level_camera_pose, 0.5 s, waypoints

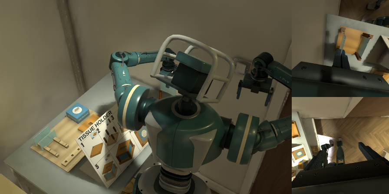R 441 984 1001, 0 100 0, 92 0 -39, 110. L 94 1197 1346, 1 100 -1, -60 0 -80, 2. Base. Camera 2117, -2 69 72, 100 3 0
R610746500500600500592500461110 L524799586501600499440500420002 B500500500

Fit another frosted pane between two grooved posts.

L525802586501600499440500420000
